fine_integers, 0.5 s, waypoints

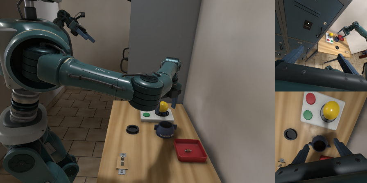R 531 -185 975, 7 9 -99, 99 8 7, 80. L 308 366 1191, 60 -58 -55, -51 -81 29, 110. Base. Camera 67 -835 1386, 40 83 -40, 91 -41 7
53110,-18515,97533,-21127,-22988,-1794,7968,30770,36560,119051,23458,-4878,10869,11000,0,0,0

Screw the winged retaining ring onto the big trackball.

52355,-21831,96955,-15221,-27417,-34,7968,30773,36556,119049,23461,-4877,10868,11000,-24,-13,-1
